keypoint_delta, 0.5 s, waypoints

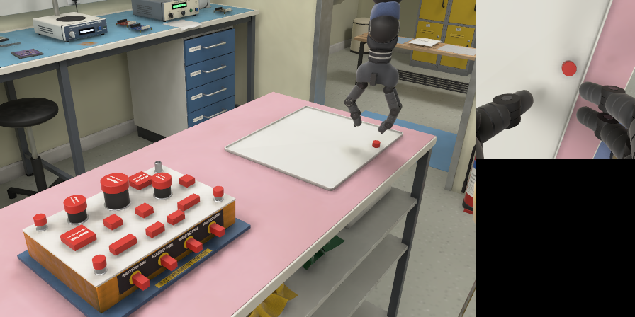R 376 528 1238, 0 100 0, 89 0 -46, 50, tips 0 -37 177, 15 35 178, -15 35 178. Base. Camera 616, 0 46 89, 100 0 0

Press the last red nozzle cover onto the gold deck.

R527530514499500507502500494t500500500i500499500m500500500 B500500500
